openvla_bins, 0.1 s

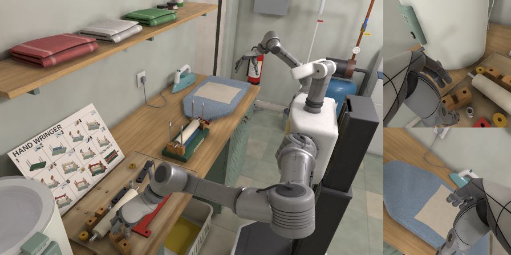R 335 -335 1718, -3 84 54, -93 -21 29, 104, tips 9 -10 133, 25 112 135, 7 113 135, -11 113 131. L -208 303 917, -27 64 72, 72 -36 59, 53, tips 13 -16 134, 26 -85 135, 7 -86 135, -11 -43 71. Base. Camera 1747, 3 -84 -54

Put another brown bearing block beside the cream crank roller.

128 128 128 128 128 128 255 128 128 128 128 128 128 128 128 128 128 128 128 126 136 127 129 125 127 130 128 128 128 128 128 128 128 128 128 128 128 128 128 128 128
